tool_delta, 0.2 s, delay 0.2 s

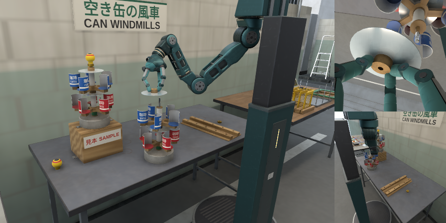R -37 263 1113, 10 88 -46, 97 1 23, 18, tips 0 -39 154, 6 3 151, -6 3 151. Base. Camera 643, 1 32 95, 100 -2 0

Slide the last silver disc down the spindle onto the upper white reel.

R546534502501504499485t500508498i494496496m505496497 B500500500
